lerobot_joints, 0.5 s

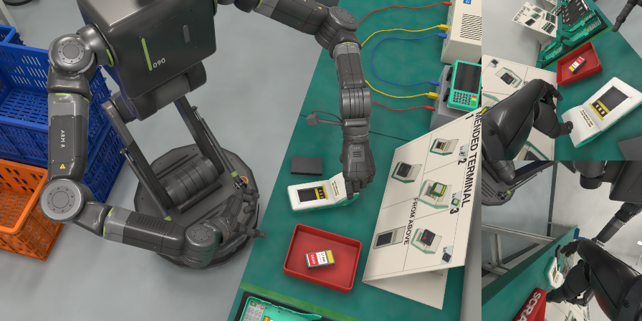R joints 64 37 -76 77 133 -65 -154, 483 -50 72, 37 73 -58, -89 46 1, 90, tips 15 -6 124, 24 100 125, 6 99 125, -10 40 66, -21 39 59. L joints 59 42 -56 91 60 -61 3, 569 181 93, 6 4 -100, -80 60 -2, 33, tips 15 -14 124, 15 -80 125, 6 -44 74, -9 -40 65, -21 -39 60. Torso joints 298. Base. Camera 896 -366 1140, -45 30 -84, 61 79 -4
{"right_j1.pos": 63.6, "right_j2.pos": 36.9, "right_j3.pos": -76.2, "right_j4.pos": 77.2, "right_j5.pos": 132.7, "right_j6.pos": -65.3, "right_j7.pos": -153.5, "right_grip.pos": 94, "right_thumb_x.pos": 15.3, "right_thumb_y.pos": -5.9, "right_thumb_z.pos": 124.1, "right_index_x.pos": 23.8, "right_index_y.pos": 99.6, "right_index_z.pos": 125.2, "right_middle_x.pos": 5.8, "right_middle_y.pos": 99.4, "right_middle_z.pos": 125.1, "right_ring_x.pos": -9.9, "right_ring_y.pos": 40.4, "right_ring_z.pos": 65.8, "right_little_x.pos": -21.3, "right_little_y.pos": 39.3, "right_little_z.pos": 59.4, "left_j1.pos": 58.5, "left_j2.pos": 41.5, "left_j3.pos": -56.2, "left_j4.pos": 91.1, "left_j5.pos": 59.9, "left_j6.pos": -61.4, "left_j7.pos": 2.6, "left_grip.pos": 34, "left_thumb_x.pos": 14.7, "left_thumb_y.pos": -13.9, "left_thumb_z.pos": 123.8, "left_index_x.pos": 14.9, "left_index_y.pos": -80.1, "left_index_z.pos": 125.1, "left_middle_x.pos": 6.2, "left_middle_y.pos": -43.7, "left_middle_z.pos": 74.1, "left_ring_x.pos": -9.5, "left_ring_y.pos": -40.2, "left_ring_z.pos": 65.4, "left_little_x.pos": -21.4, "left_little_y.pos": -39.1, "left_little_z.pos": 59.8, "t1.pos": 297.9, "forward.pos": 0.0, "left.pos": 0.0, "turn_left.pos": 0.0}

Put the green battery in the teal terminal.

{"right_j1.pos": 63.7, "right_j2.pos": 36.9, "right_j3.pos": -76.2, "right_j4.pos": 77.0, "right_j5.pos": 132.7, "right_j6.pos": -65.3, "right_j7.pos": -153.5, "right_grip.pos": 95, "right_thumb_x.pos": 15.4, "right_thumb_y.pos": -6.0, "right_thumb_z.pos": 124.1, "right_index_x.pos": 23.0, "right_index_y.pos": 100.0, "right_index_z.pos": 125.2, "right_middle_x.pos": 5.7, "right_middle_y.pos": 99.5, "right_middle_z.pos": 125.1, "right_ring_x.pos": -10.0, "right_ring_y.pos": 41.2, "right_ring_z.pos": 65.7, "right_little_x.pos": -21.0, "right_little_y.pos": 39.4, "right_little_z.pos": 59.4, "left_j1.pos": 49.4, "left_j2.pos": 59.1, "left_j3.pos": -51.9, "left_j4.pos": 97.8, "left_j5.pos": 73.1, "left_j6.pos": -54.4, "left_j7.pos": -14.4, "left_grip.pos": 35, "left_thumb_x.pos": 14.8, "left_thumb_y.pos": -13.6, "left_thumb_z.pos": 123.8, "left_index_x.pos": 14.9, "left_index_y.pos": -80.3, "left_index_z.pos": 125.1, "left_middle_x.pos": 6.2, "left_middle_y.pos": -43.6, "left_middle_z.pos": 73.6, "left_ring_x.pos": -9.5, "left_ring_y.pos": -40.2, "left_ring_z.pos": 65.5, "left_little_x.pos": -21.4, "left_little_y.pos": -39.5, "left_little_z.pos": 59.1, "t1.pos": 297.9, "forward.pos": -0.1, "left.pos": 0.1, "turn_left.pos": 0.0}
